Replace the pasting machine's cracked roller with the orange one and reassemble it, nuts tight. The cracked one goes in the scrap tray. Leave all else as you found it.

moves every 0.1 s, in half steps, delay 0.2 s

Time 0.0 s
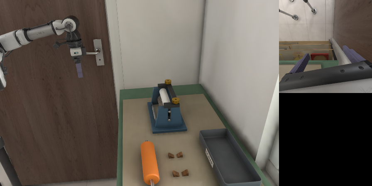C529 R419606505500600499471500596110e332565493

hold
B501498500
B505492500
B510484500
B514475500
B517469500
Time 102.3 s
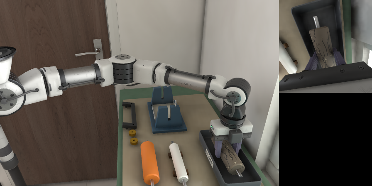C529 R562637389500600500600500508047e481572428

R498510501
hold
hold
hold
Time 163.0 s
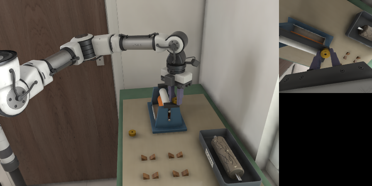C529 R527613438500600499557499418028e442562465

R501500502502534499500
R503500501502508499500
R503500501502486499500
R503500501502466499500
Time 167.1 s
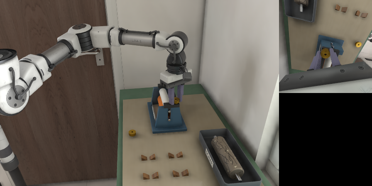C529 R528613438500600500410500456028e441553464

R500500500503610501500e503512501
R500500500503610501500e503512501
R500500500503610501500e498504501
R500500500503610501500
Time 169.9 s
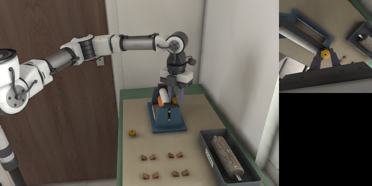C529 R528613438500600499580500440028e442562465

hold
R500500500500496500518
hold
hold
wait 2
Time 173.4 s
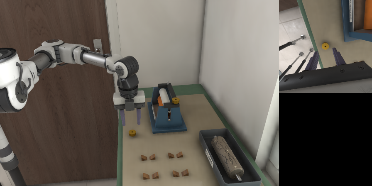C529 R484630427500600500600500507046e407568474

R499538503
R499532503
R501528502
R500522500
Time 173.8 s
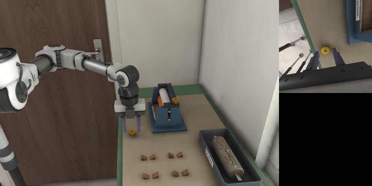C529 R484638428500600499600500506043e407573474

R499512498
hold
R500500500
R500500500500500500475
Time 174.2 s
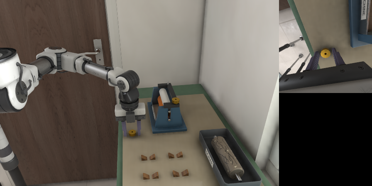C529 R484642428500600500600500506043e407575474

hold
hold
hold
hold
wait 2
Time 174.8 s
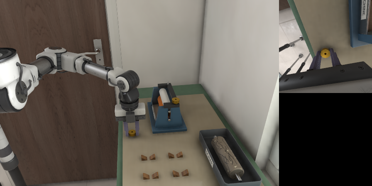C529 R484642428500600499600500506029e407575474

hold
R500488500500486500500e499486503
R500472500500466500500e499482503
R500452500500444500500
R500438500500424500500
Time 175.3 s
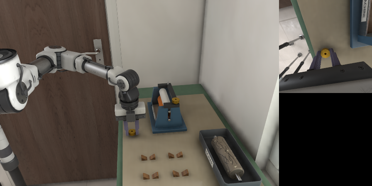C529 R484640428500600500599500513028e407574474

R500428500500410500500
R500422500500402500500
R502420499498400501500e504450498
R503422501498398501500
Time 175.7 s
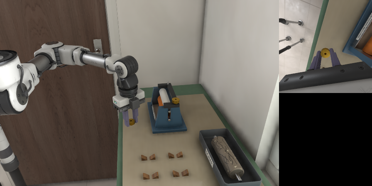C529 R484626428501600500575500566028e406570474

R507430508500398500500
R513440516500398500500e505458496
R523452530498398501500e504454494
R532464541498398501500e504458494
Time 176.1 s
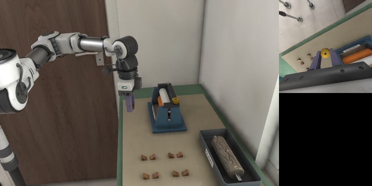C529 R485610429501600500509500600028e407560474

R542478556500400500500
R550490566500400500500
R553498571500398500500e524484495
R554500575502398499500e527480493
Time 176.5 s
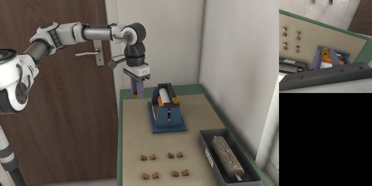C529 R493603439500600499438500578028e409552472

R556498574501398497500e534486493
R556498574501400497500e534490493
R556500574502400499500e539490491
R556500574502398499500e543492489
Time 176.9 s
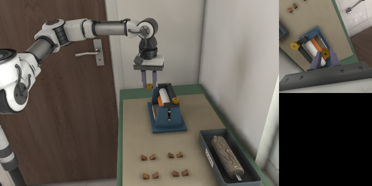C529 R505603455500600499401500513028e415548471

R556498574501400497500e547494488
R553498573501402497500e550498486
R547498563501414497500e549504487
R539502549501432497500e542504487
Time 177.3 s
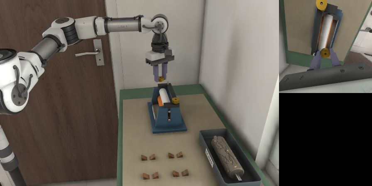C529 R516603471500600499419499442028e425547469

R524512533500456500500e529504491
R513518516500478500500
R504514505502492499500
hold
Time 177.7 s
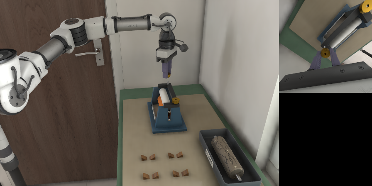C529 R523605480500600499452499412028e434548466

hold
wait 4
R500502500
R502506499
R504510498
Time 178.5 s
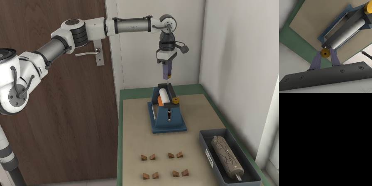C529 R524606481500600500453500412028e434548466

R504512498
R502512499
R500510500
R500510500
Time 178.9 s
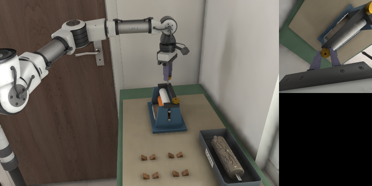C529 R524608480500600500453500412028e435549466

R500510500
R500512500
R500512500
R500508500
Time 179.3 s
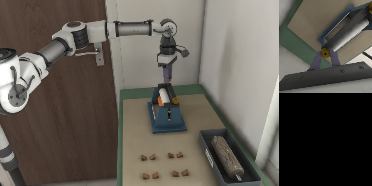C529 R524611480500600500453500412028e435551466

hold
hold
R500500500500514500500
R500500500500534500500
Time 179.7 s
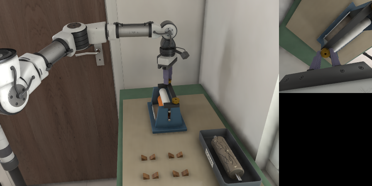C529 R524612480500600500453500412028e435552467

R500500500500566500500e503504501
R502500499500594500500
R502500499503606501500e500504500
R502500499503608501500
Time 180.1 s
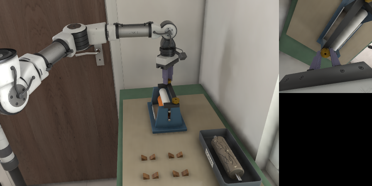C529 R524612480500600500432500427028e435552467

R500500500503610501500
R500500500501610502500e503510501
R500500500501610502500
R500500500503608501500e500502500
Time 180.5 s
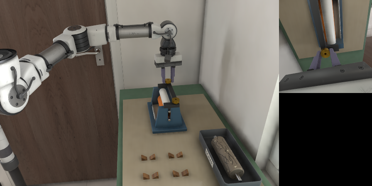C529 R524612480500600500400500499028e435555467

R500500500503608501500
R500500500503610501500e500502500
R500500500503610501500
R500500500503610501500e500504500
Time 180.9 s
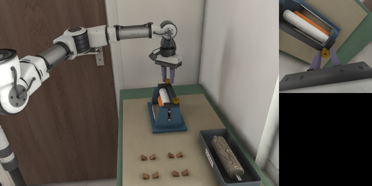C529 R525612480500600499430501572028e435556467

R500500500503610503500
R498500501505608502500e500502500
R498500501504608500500
R498500501504610500500e496502502
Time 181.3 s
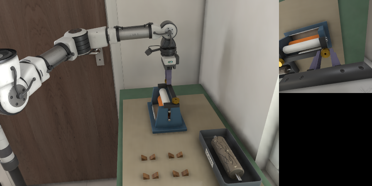C529 R525612480500600499505501600028e435558467

R498500501504610500500
R500500500504610500500e498500501
R500500500504608500500
R501500502503608501500e496502500
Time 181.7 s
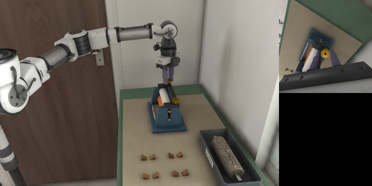C529 R524612480500600499576501565028e435559467

R501500502502610499500
R501500502502610499500e496502502
R501500502503610501500
R501500502503606501500e496500500
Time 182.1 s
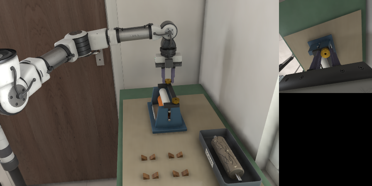C529 R524612480500600500599500489028e435560468

R501500502503586501500
R501502502502562499510
R501502502502534499500
R503502501503508501500
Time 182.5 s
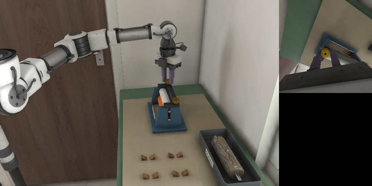C529 R524612480500600499565500424028e435560468

R503502501500486500500
R502500499500466500500e497492499
R500498500500434500500
R500498500500406500500e497494499
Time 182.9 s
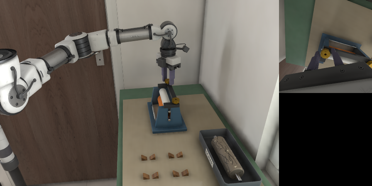C529 R524613480500600500557500418038e435561468

R500502500499394498500
R500500500499392498500e500494500
R500500500497392499500
R500498500497390499500e502494499
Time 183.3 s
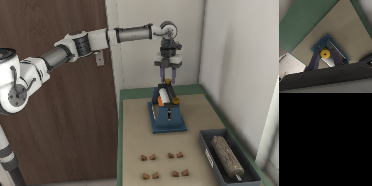C529 R524613480500600500594500467038e435560468

R500500500497390499500
R500500500500392500500e497494499
R500502500500392500500
R500500500499390498500e500494500
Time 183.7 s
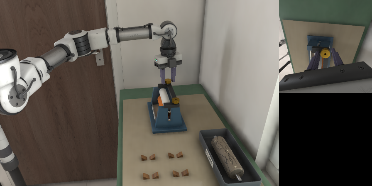C529 R524612480500600499589500546038e435559468

R500500500497390499500
R500498500497392499500e497492499
R500500500499392498500
R498500501500390500500e502494499
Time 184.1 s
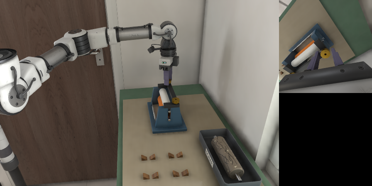C529 R524613480500600500527500596038e435558467

R500502500497390499500
R500500500497390499500e497492499
R500500500497392499500
R500498500499392498500e502490499
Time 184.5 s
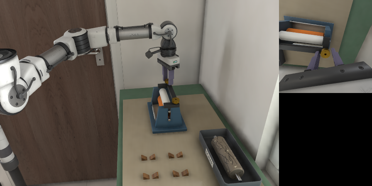C529 R524613480500600500449500586038e435557467

R500500500499390498500
R500500500497390499500e504490498
R500500500497392499500
R500500500500392500500
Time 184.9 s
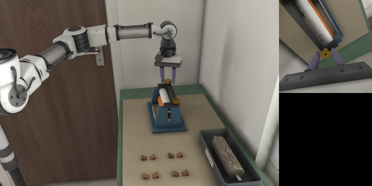C529 R524612480500600500402500521038e435555467

R500500500500390500500e501490497
R500500500497394499500
R500500500499414498500
R500500500499438498480e497490499
